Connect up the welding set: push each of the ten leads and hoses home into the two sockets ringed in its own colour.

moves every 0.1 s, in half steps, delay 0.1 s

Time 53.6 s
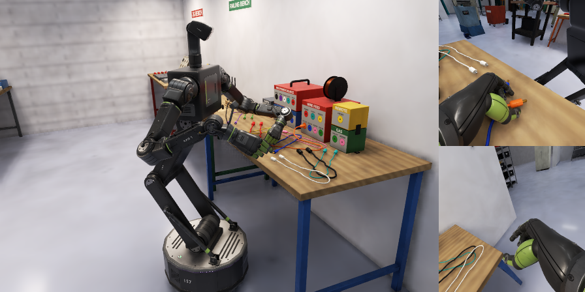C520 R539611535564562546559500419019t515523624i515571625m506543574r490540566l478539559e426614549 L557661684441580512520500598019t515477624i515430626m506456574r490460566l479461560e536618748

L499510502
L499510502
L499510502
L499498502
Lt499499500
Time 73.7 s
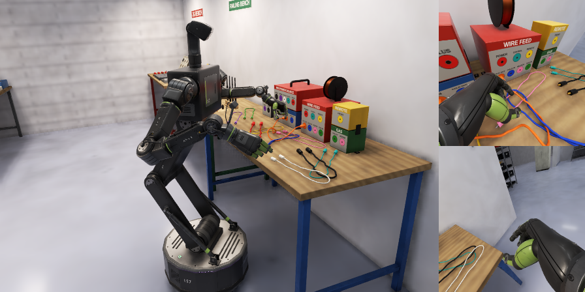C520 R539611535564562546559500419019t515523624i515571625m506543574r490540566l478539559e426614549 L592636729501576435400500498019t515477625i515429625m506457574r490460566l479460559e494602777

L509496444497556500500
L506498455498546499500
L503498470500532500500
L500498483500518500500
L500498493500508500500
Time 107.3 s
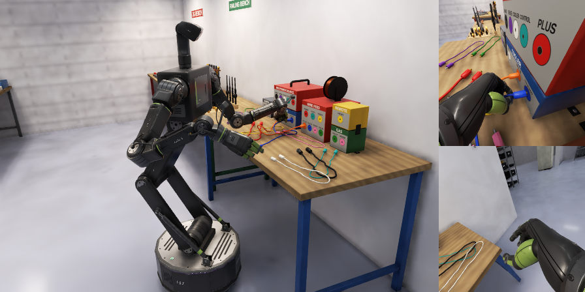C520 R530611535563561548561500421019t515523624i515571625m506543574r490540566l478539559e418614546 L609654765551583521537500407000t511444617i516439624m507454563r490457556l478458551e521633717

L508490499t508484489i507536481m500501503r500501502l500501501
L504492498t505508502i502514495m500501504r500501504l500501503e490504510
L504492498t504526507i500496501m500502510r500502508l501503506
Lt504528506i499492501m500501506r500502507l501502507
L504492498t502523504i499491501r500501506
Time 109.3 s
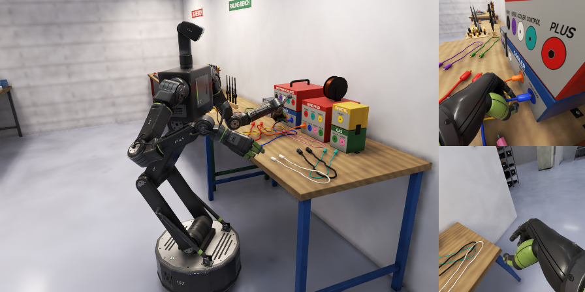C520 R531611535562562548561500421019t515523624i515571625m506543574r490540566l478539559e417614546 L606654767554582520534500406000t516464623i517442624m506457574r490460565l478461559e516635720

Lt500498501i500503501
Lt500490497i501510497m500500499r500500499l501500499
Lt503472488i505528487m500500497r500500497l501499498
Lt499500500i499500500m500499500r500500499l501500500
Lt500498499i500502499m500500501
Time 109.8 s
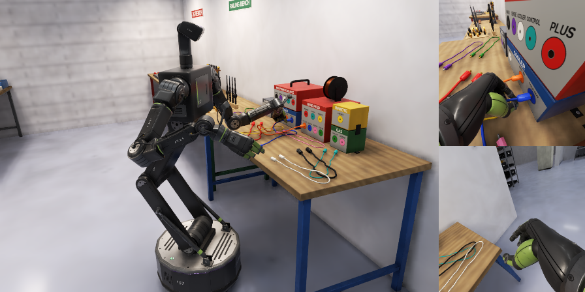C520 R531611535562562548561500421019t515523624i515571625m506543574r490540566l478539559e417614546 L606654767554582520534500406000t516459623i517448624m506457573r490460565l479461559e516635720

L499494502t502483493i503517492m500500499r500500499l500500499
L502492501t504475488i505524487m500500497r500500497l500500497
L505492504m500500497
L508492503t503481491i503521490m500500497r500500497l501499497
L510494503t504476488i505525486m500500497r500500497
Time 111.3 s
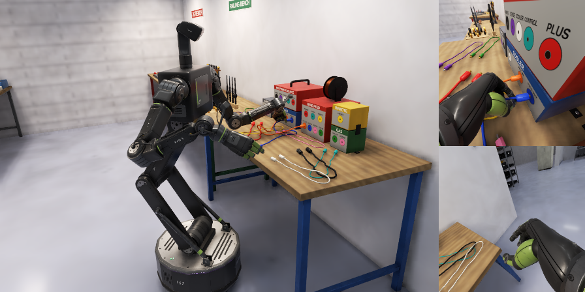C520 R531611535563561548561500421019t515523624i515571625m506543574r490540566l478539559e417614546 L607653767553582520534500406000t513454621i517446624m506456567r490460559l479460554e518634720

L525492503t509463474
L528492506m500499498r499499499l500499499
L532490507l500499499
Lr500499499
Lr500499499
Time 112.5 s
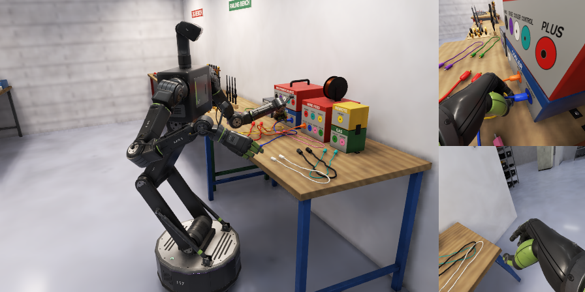C520 R530611535563561548561500421019t515523624i515571625m506543574r490540566l478539559e418614546 L608654767552583520536500407000t510449619i516444624m507455563r490457556l478458551e520633719

L536488505
L536486505
Lt511469478
hold
hold
L528486503
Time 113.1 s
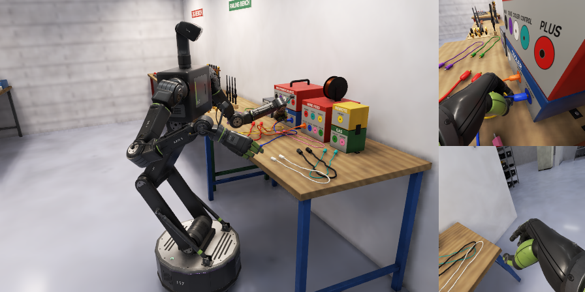C520 R530611535563561548561500421019t515523624i515571625m506543574r490540566l478539559e418614546 L608654767551583520536501407000t510448618i516443624m507455563r490457556l478458551e521633719

L522488501
hold
L524490501
L527488500
L530488500
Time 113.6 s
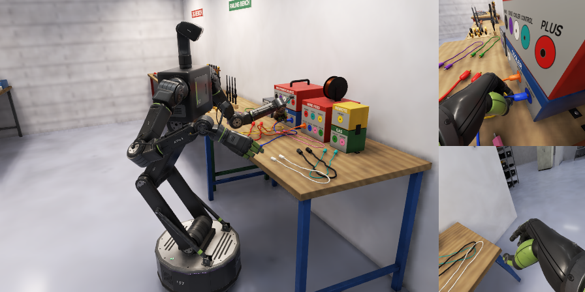C520 R530611535563561548561500421019t515523624i515571625m506543574r490540566l478539559e418614546 L608654767552583520536501407000t510447618i516443624m507455563r490457556l478458551e520633719

L533488502
L535488503
L535488503
Lt512471479
hold
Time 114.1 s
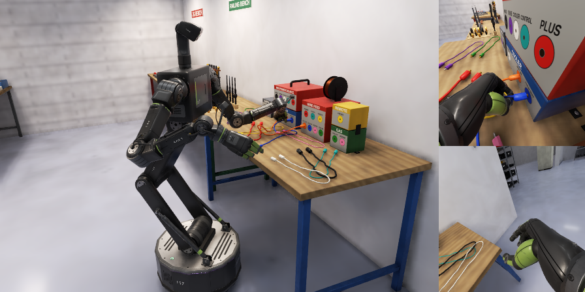C520 R530611535563561548561500421019t515523624i515571625m506543574r490540566l478539559e418614546 L608654767551583520536501407000t510447618i516443624m507455563r490457556l478458551e521633719

hold
L524490501
L518490499
L518492499
L520494497
L524492498
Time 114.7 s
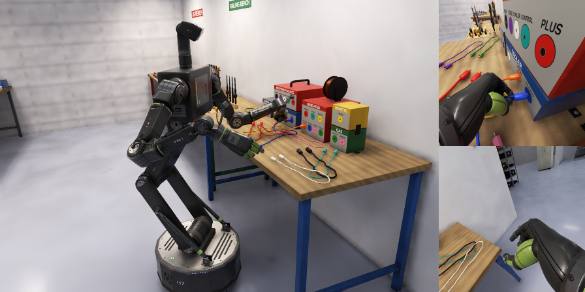C520 R531611535563561548561500421019t515523624i515571625m506543574r490540566l478539559e418614546 L608654766552583520535501406000t510447618i516443624m507455563r490457556l478458551e520634719

L529492501
L532492504
L535492503
hold
hold
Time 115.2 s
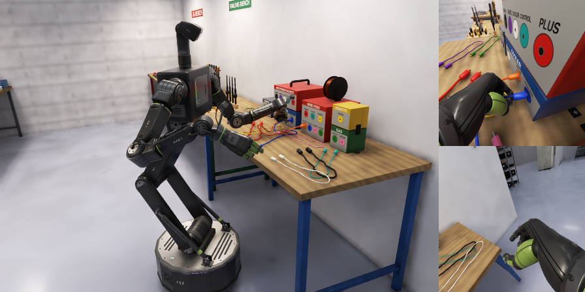C520 R530611535563561548561500421019t515523624i515571625m506543574r490540566l478539559e418614546 L609654766552583520536500407000t510446617i516443624m507455563r490457556l478458551e521633719

L535490503
L536488505
L536488505
L535486503
L532484504t511474481
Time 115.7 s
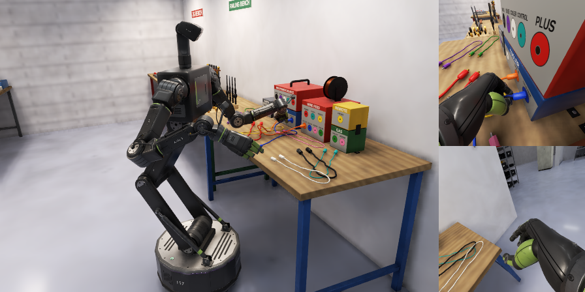C520 R530611535563561548561500421019t515523624i515571625m506543574r490540566l478539559e418614546 L610655766552583520536500407000t509445616i516444624m507454563r490457556l478458551e522632719

hold
hold
hold
L520482503
L513484502
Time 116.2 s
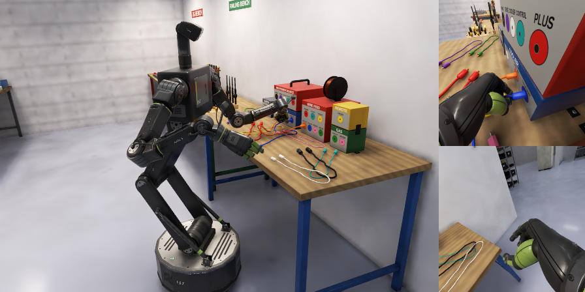C520 R530611535563561548561500421019t515523624i515571625m506543574r490540566l478539559e418614546 L610655767552583520536500407000t509444616i516444624m506454563r490457556l478458551e522632719

L505486504
L499488502t512476483i510542471
L499488502t510487492i507531482m500501503r500501502l500501501
Lt506511504i501506497m500500504r500503504l501501503
Lt506529508i498486502m500502510r500501506l501503506
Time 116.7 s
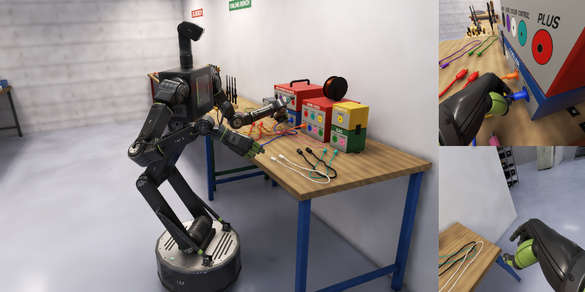C520 R531611535562562548561500421019t515523624i515571625m506543574r490540566l478539559e417614546 L610656767553583520534500406000t508446616i517447623m506455563r490458557l478459552e520634719

Lt506532507i498482502m500501506r500501505l501502507
Lt506528505i498483502r500500504
Lt502510502m500500502r500500503
Lt500501500i500499500l500500501
L497496500r500500502
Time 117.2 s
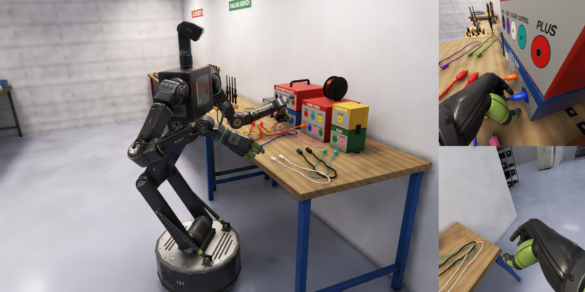C520 R531611535563562548561500421019t515523624i515571625m506543574r490540566l478539559e417614546 L610654767554582520534500406023t516479625i515428625m507456572r490459565l479461559e520634719

L488488499m500500502
L476478492t500499500
L455458484i500501500e473514503
L438440476500502500500
L438438469500518500500
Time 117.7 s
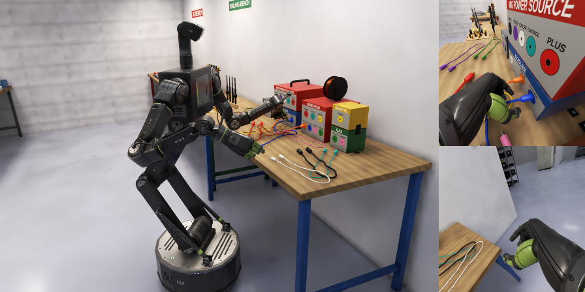C520 R531611535562562548561500421019t515523624i515571625m506543574r490540566l478539559e417614546 L603647764554582520534500406019t515477624i515429625m507456574r490459566l479461559e516635719

L447450464500536500500
L471470461500552500500
L493490462500564500500e440508540
L501502461500568500500e440502550
L498504459498568499500e444496553
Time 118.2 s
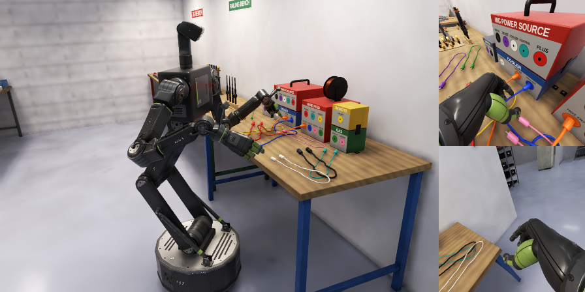C520 R531611535563561548561500421019t515523624i515571625m506543574r490540566l478539559e417614546 L595638753558582496491501400019t515477624i515429625m507456574r490459566l479461559e501640724

L491504451498568499500
L483502445500566500500
L478502439500566500500
L473502435498564499500
L469502435497562500500
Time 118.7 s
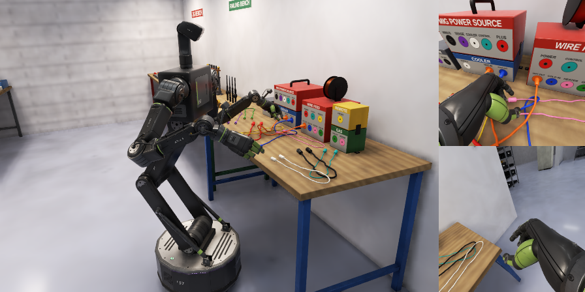C520 R531611535563561548561500421019t515523624i515571625m506543574r490540566l478539559e417614546 L590639737544582463435501424019t515477624i515429625m507456574r490459566l479461559e487638737

L468504432497562500500
L466504432497562500500
L464504431497562500500
L463504433500562500500
L460506433500562500500
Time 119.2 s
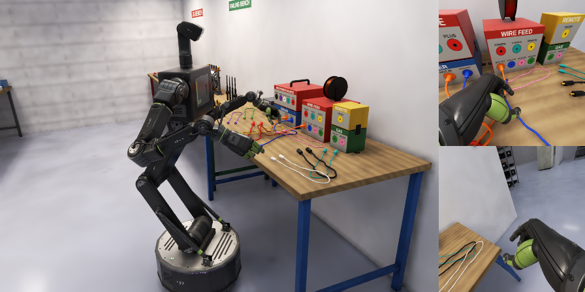C520 R531611535563561548561500421019t515523624i515571625m506543574r490540566l478539559e417614546 L580640717516581444404500472019t515477624i515429625m507456574r490459566l479461559e479631749

L456506435497562500500
L455508437497560500500
L452508437499560502500
L451512439499560502500
L450522440499558502500
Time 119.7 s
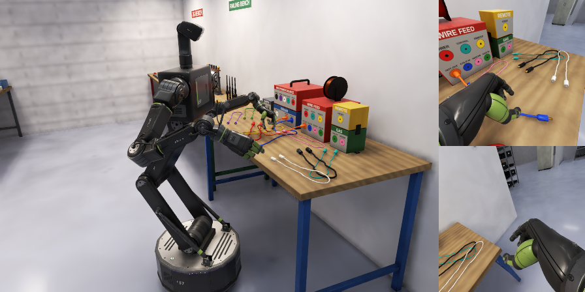C520 R531611535563561548561500421019t515523624i515571625m506543574r490540566l478539559e417614546 L566642699483580443404500529019t515477624i515429625m507456574r490459566l479461559e482625758

L453534446499552502500
L465550459499532502500
L481558476500512500500
L491548488500504500500
L495530496
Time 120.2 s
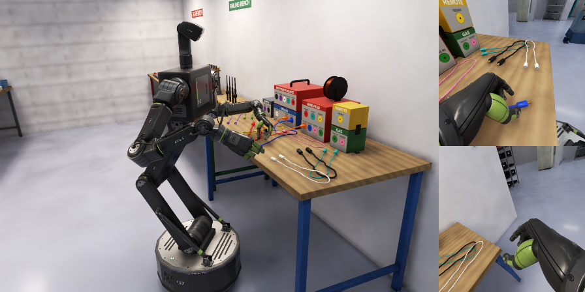C520 R531611535563562548561500421019t515523624i515571625m506543574r490540566l478539559e417614546 L556654688466580451418500557019t515477624i515429625m507456574r490459566l479461559e486625757

L498514499
hold
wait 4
L502498501
hold
hold
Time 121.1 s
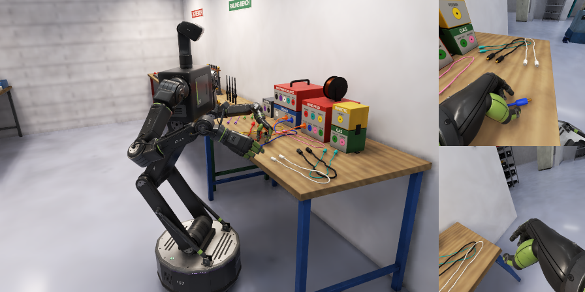C520 R531611535563562548561500421019t515523624i515571625m506543574r490540566l478539559e417614546 L556657688466580451418500557019t515477624i515429625m507456574r490459566l479461559e485627756

L500498500
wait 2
L498500496
L498502493500502500500
L497504490
L497504490500504500500
L494504491
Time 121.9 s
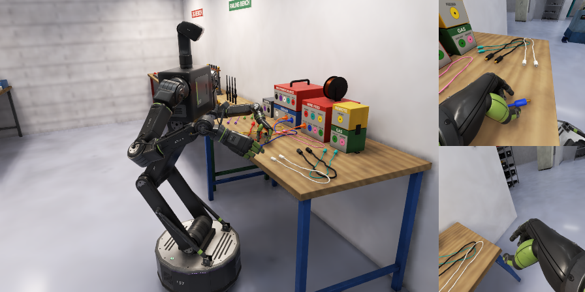C520 R531611535563562548561500421019t515523624i515571625m506543574r490540566l478539559e417614546 L556657687465580451418500558019t515477624i515429625m507456574r490459566l479461559e485627755

L496504492500502500500
L496506492500502500500
L496506492500502500500
L498506493500502500500
L498508496
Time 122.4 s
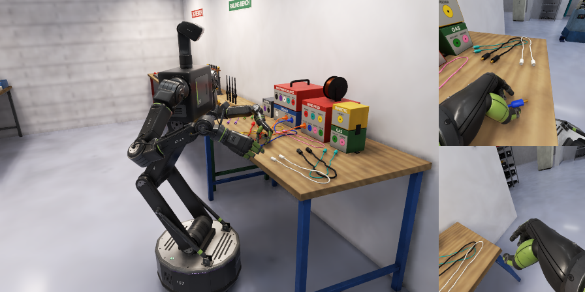C520 R531611535563562548561500421019t515523624i515571625m506543574r490540566l478539559e417614546 L555659684464580452420500560019t515477624i515429625m507456574r490459566l479461559e486628754

L498510499
L498512499
L498510499
L498510499
L499510502
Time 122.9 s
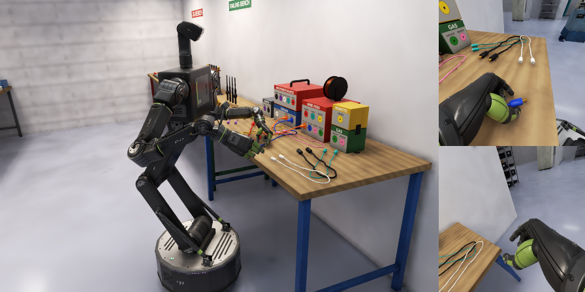C520 R531611535563562548561500421019t515523624i515571625m506543574r490540566l478539559e417614546 L554662683464580452420500560019t515477624i515429625m507456574r490459566l479461559e486628753

L499510502
L500498500
hold
hold
hold
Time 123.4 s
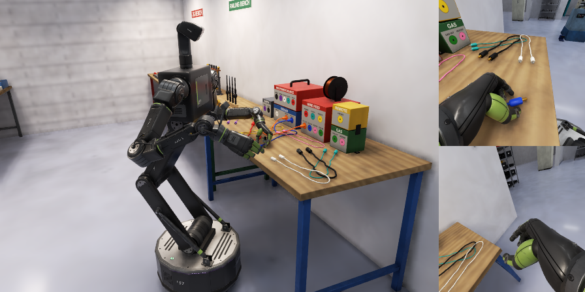C520 R531611535563561548561500421019t515523624i515571625m506543574r490540566l478539559e417614546 L554663683464580452420500560019t515477624i515429625m507456574r490459566l479461559e485629753

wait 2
Lt500496500i500504500
Li500505500
Lt500496500i500505500
Lt500497500i500505500
Lt499497500i500505500
Lt500497500i501505500
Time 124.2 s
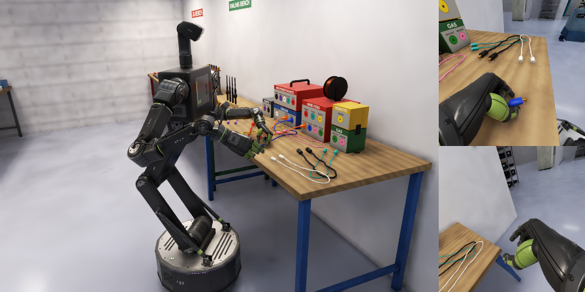C520 R531611535563561548561500421019t515523624i515571625m506543574r490540566l478539559e417614546 L554663683464580452420500560012t515472624i515435625m507456574r490459566l479461559e485629753

Lt500496500i501505500
Li501505500
Lt500501500i500502500
Lt501489497i502512496m500500499r500500499l500500499
L499500502t502475491i504524489m500500497r500500497l501500498
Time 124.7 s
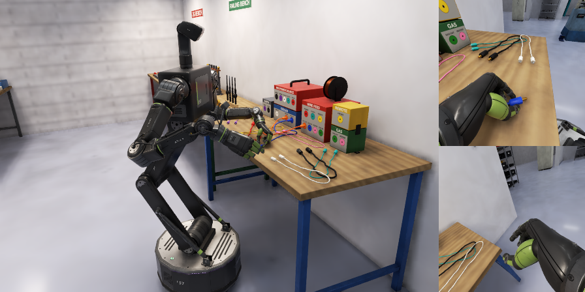C520 R531611535563562548561500421019t515523624i515571625m506543574r490540566l478539559e417614546 L554663683464580452420500560007t515470625i516440626m507456574r490459566l479461559e485629753

Lt504464484i506532482l501500497
Lm500500497r500500497
Lt505465483i506532482m500500497r500500497l501500497
Lm500500497
Lm500500497r500500497l500499498
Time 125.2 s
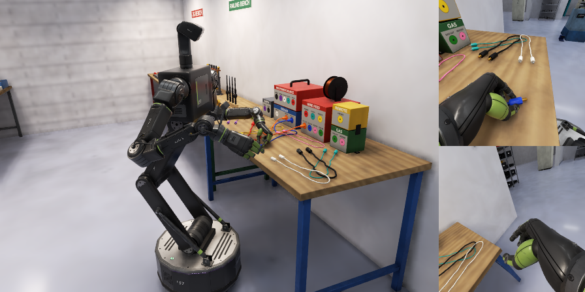C520 R531611535563561548561500421019t515523624i515571625m506543574r490540566l478539559e417614546 L554663683464580452420500560004t515468624i516443625m507456570r490460562l479461556e485629753

Lt505466484m500500497l500500498
L502498501m500500497r500499497l500500498
L502486501
L502470501m500500497r500499498l500499499
L511448506500492500500
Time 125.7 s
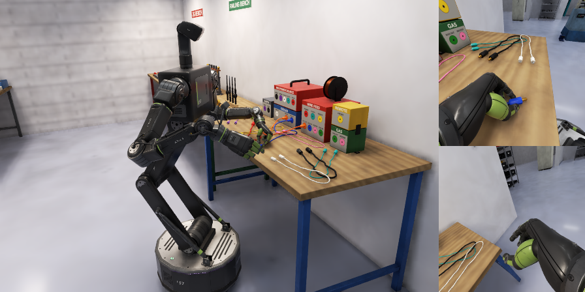C520 R531611535563561548561500421019t515523624i515571625m506543574r490540566l478539559e417614546 L554662683464580452420500560004t515468624i516443625m507456566r490459558l479461553e486628753

L520430513500478500500
L538436523500462500500m500499499r499499499l500499499
L553454529501448498500
L561466532501440498500e485518479
L562472534500438500500
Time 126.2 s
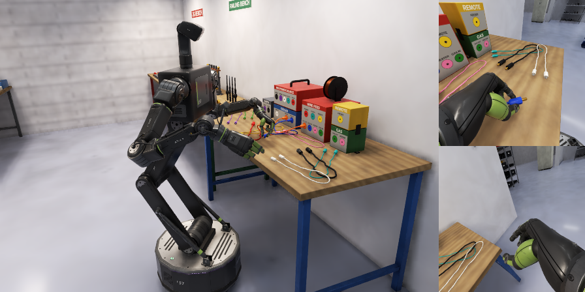C520 R531611535563561548561500421019t515523624i515571625m506543574r490540566l478539559e417614546 L563648687478581445407500537004t515468624i516443625m507455563r490458557l478459551e485627755

L561478532500436500500
L559482531501436498500
L556486532503436500500
L555490530503434500500
L553494529503434500500t506465483i507531483r500499499l500499499
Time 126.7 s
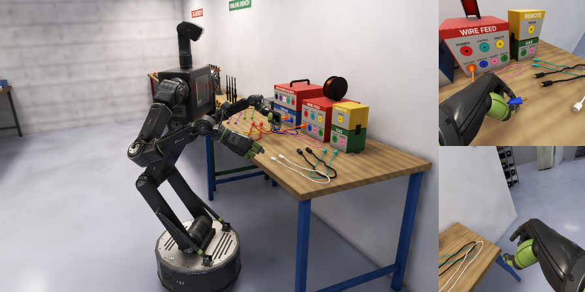C520 R531611535563562548561500421019t515523624i515571625m506543574r490540566l478539559e417614546 L580642696512581443402500479004t515468624i516443625m507455563r490458557l478459551e485634744

L553496529502434501500
L551498528502434501500
L550500527502434501500
L544504525502434501500e551504438
L539504521502432501500e559492471
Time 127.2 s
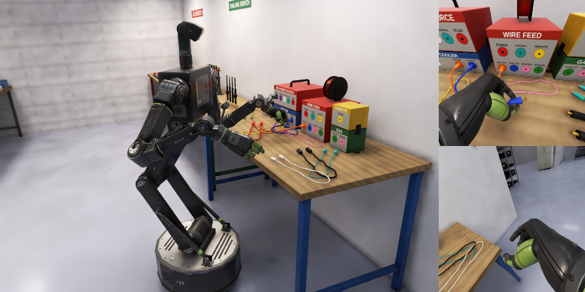C520 R531611535563562548561500421019t515523624i515571625m506543574r490540566l478539559e417614546 L595641705542582461432499426004t515468624i516443625m507455563r490457556l478458550e495642722

L530506520502430501500e562488476
L524508518502430501500e563486465
L516512512502430501500e556486444
L510514507502430501500e551484431
L512518507502434501500e553478432
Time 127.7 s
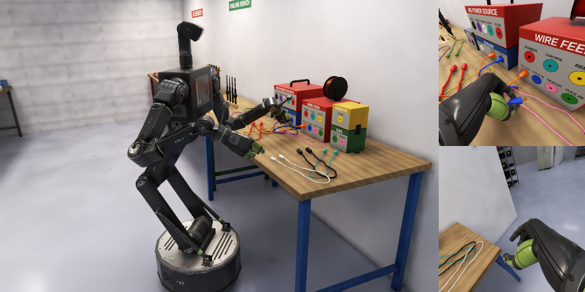C520 R531611535563562548561500421019t515523624i515571625m506543574r490540566l478539559e417614546 L604644710556583494491499400004t515468624i516443625m507455563r490457556l478458550e510639711

L522524511500440500500
L537528520500460500500
L549528524499484502500
L543518522499496502500
L528506513
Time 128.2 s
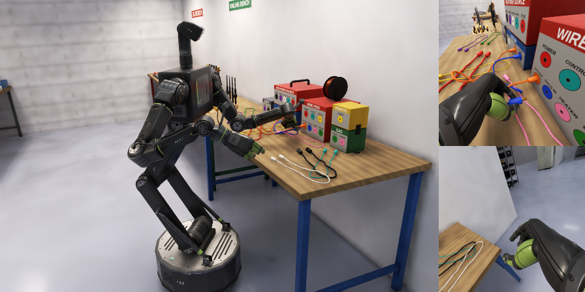C520 R531611534562562548561500421019t515523624i515571625m506543574r490540566l478539559e417614546 L612651714552583519533500406004t515468624i516443625m507455563r490457556l478458550e524632699

L512498507
hold
hold
hold
hold
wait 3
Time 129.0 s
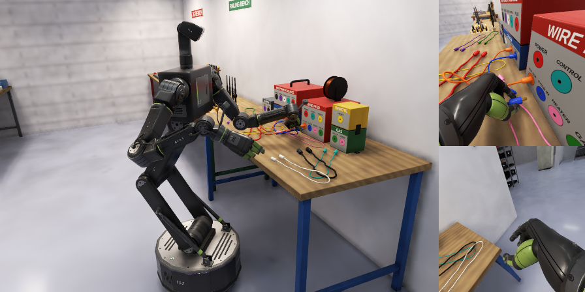C520 R531611535563561548561500421019t515523624i515571625m506543574r490540566l478539559e417614546 L616652716552584519534500406004t515468624i516443625m507455563r490457556l478458550e527630699

L498500503
hold
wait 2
L505498504501500498500
L511498506
L520498510501498496500
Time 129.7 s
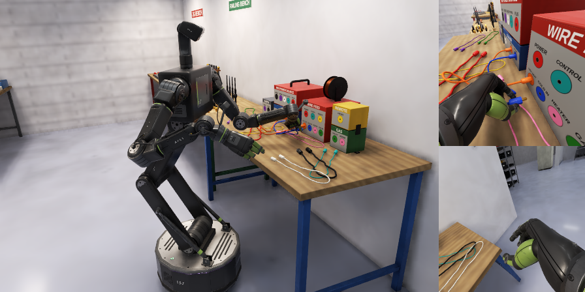C520 R531611535563561548561500421019t515523624i515571625m506543574r490540566l478539559e417614546 L617652716552583519534501406004t515468624i516443625m507455563r490457556l478458550e527630699

L528498513500498493500
L529500514502500494500
L525500513502500494500
L516498509
L508498506
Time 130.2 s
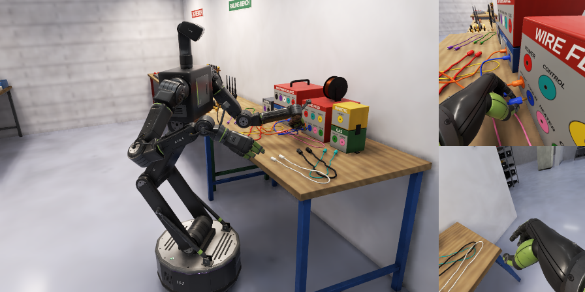C520 R531611535562562548561500421019t515523624i515571625m506543574r490540566l478539559e417614546 L624652719556580521534500406004t515468624i516443625m507455563r490457556l478458550e532627700

hold
L500498503
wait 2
L502498501499498502500
hold
L503498502499500502500
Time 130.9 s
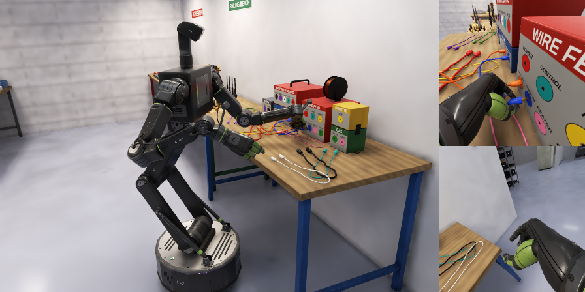C520 R531611535562561548561500421019t515523624i515571625m506543574r490540566l478539559e417614546 L625652719556580521535500406004t515468624i516443625m507455563r490457556l478458550e533625699

L503498502
L505498504
L504498505
L502498504
hold
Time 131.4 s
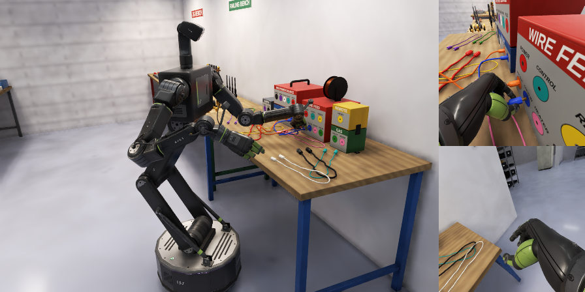C520 R531611535563561548561500421019t515523624i515571625m506543574r490540566l478539559e417614546 L626652719555581521535500406004t515468624i516443625m507455563r490457556l478458550e534624699

hold
hold
L503498502
L505498504
L509498504
